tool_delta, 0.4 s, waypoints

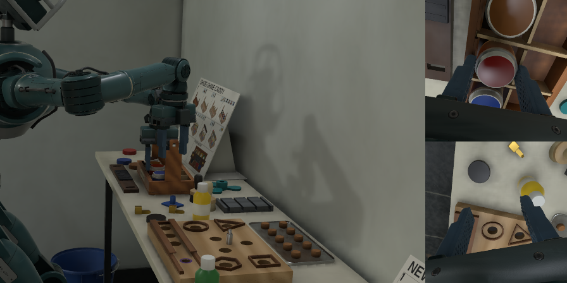R -82 387 1686, 1 100 1, 72 -1 69, 58. L -143 510 2007, -1 100 1, 97 1 25, 49. Base. Camera 574, 1 21 98, 100 -5 0

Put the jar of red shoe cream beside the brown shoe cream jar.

R500500500 L500500507500500500490 B500500500
